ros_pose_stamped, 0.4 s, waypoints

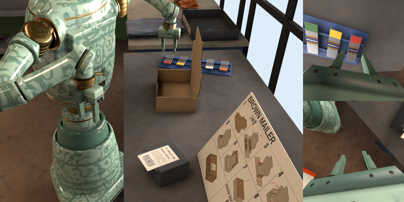R 349 -300 161, 0 -1 -100, 100 0 0, 50. L 245 471 78, 0 -1 -100, -95 -31 0, 50. Base. Camera 972 -937 794, -43 72 -55, 86 51 0
right_pose: {position: {x: 0.3493, y: -0.3001, z: 0.1612}, orientation: {x: 0.707, y: 0.707, z: -0.003, w: 0.006}}
right_gripper: {position: 0.0498}
left_pose: {position: {x: 0.2451, y: 0.4707, z: 0.0779}, orientation: {x: 0.809, y: -0.588, z: 0.003, w: 0.001}}
left_gripper: {position: 0.0501}
base: {forward: 0.0000, left: 0.0000, turn_left: 0.000}

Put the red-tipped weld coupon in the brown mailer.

right_pose: {position: {x: 0.3493, y: -0.3002, z: 0.1612}, orientation: {x: 0.707, y: 0.707, z: -0.003, w: 0.006}}
left_pose: {position: {x: 0.2444, y: 0.4775, z: 0.0251}, orientation: {x: 0.809, y: -0.588, z: 0.003, w: 0.001}}
base: {forward: 0.0001, left: 0.0000, turn_left: 0.000}
